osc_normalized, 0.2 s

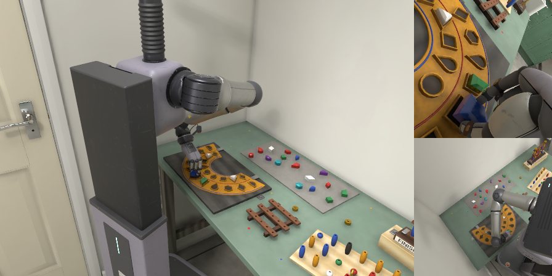R 213 -14 806, 0 0 -100, -35 -94 0, 15, tips 13 20 104, 13 58 105, 6 37 53, -9 36 47. Base. Camera -570 -684 1527, 69 54 -49, 62 -78 1

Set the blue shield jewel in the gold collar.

[0.000, -0.002, -0.030, -0.004, 0.010, -0.001, 0.99, 0.000, 0.000, 0.000, 0.000, 0.000, 0.000, 0.000, 0.000, 0.000, 0.000, 0.000, 0.000, 0.000, 0.000, 0.000]
